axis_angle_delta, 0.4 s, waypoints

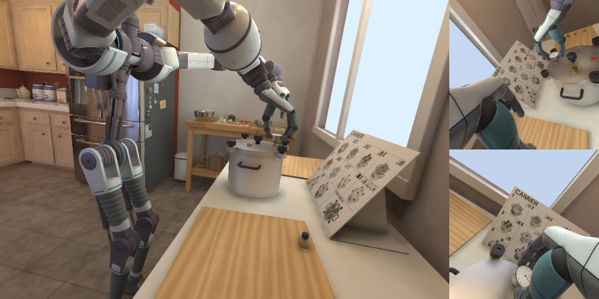R 685 -65 1090, -2 1 -100, 100 -5 -2, 36, tips 21 30 153, 34 86 155, 9 87 154. L 690 253 1151, -1 0 -100, -62 78 0, 37, tips 21 -19 154, 21 -97 155, 9 -55 93. Base. Camera 646 -895 1213, -18 96 -24, 98 20 8

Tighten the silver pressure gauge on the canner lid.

right position: 0.0 0.1 -0.1; rotation: -0.03 0.00 -1.00 50.8; gripper: 2.1; thumb: 0.2 1.2 -0.2; index: -0.1 -0.6 -0.2; middle: 0.0 -0.5 -0.1
left position: 0.0 0.1 -0.1; rotation: 0.94 0.31 0.15 0.1; gripper: 3.7; thumb: 0.0 0.0 0.0; index: 0.0 0.0 0.0; middle: 0.0 0.0 0.0
base: 0.0 0.0 0.0
